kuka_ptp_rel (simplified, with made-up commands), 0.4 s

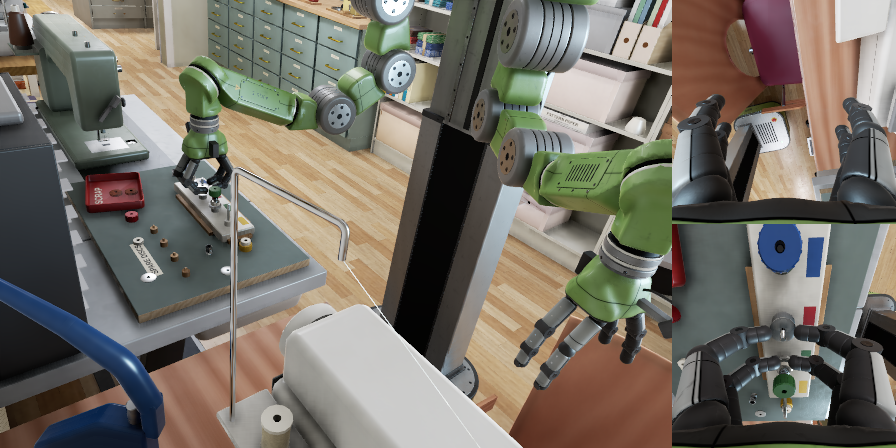R joints 11 -17 61 67 123 144 -68, 466 -274 69, 0 0 -100, -100 2 0, 21, tips 18 -19 131, 18 18 131, -18 12 129, -18 -12 129. L joints 53 -17 91 42 112 157 -136, 333 526 181, 0 0 -100, 96 -28 0, 126, tips 18 74 147, 18 -74 147, -18 -74 147, -18 74 147. Torso joints 676. Base. Camera 904 659 625, -58 -63 -52, -78 61 12

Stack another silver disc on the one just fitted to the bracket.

R: PTP_REL {A1 0.09, A2 0.71, A3 -2.31, A4 0.59, A5 1.62, A6 -2.11, A7 1.53}
R: GRIP(6.4)
R: SET_thumb({thumb_x -0.1, thumb_y 4.3, thumb_z -2.1})
R: SET_index({index_x 0.0, index_y -6.6, index_z -3.4})
R: SET_middle({middle_x 0.0, middle_y -6.1, middle_z -3.3})
R: SET_ring({ring_x 0.0, ring_y 6.1, ring_z -3.2})
